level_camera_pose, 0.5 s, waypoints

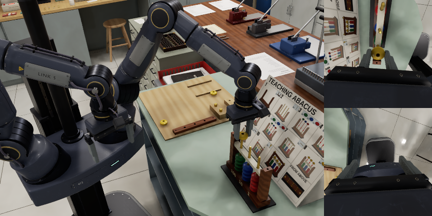R -191 573 643, 0 100 0, -77 0 -63, 110. L 220 671 782, 0 100 -1, -95 -1 -32, 35. Base. Camera 1613, -5 57 82, 100 9 0
R452643411500600500423500437110 L555668445500600499405499468035 B500500500

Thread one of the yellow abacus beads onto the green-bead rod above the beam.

L555678445500600499405499468000
